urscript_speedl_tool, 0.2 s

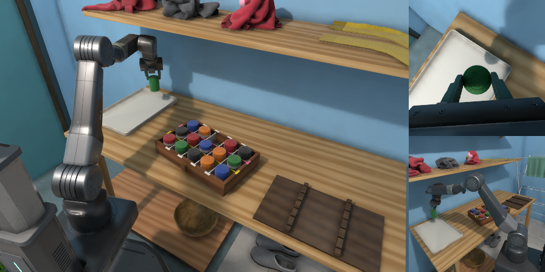R -264 600 1328, -5 90 42, 99 0 12, 51. Base. Camera 768, 0 60 80, 100 -1 0

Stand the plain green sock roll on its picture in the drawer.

speedl(in_tool([-0.174, 0.127, -0.120, 0.00, 0.00, 0.00]), a=5)
rq_move(172)
set_base([0.000, 0.000, 0.00])
